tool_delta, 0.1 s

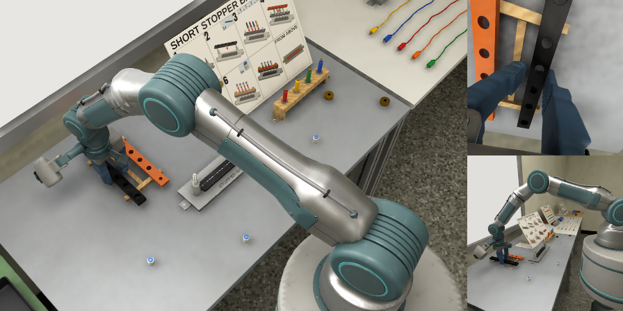R -322 1171 735, 0 100 1, -70 1 -71, 32. Camera 1187, 0 82 57, 100 0 0

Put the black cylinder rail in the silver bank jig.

R500500500500500500468
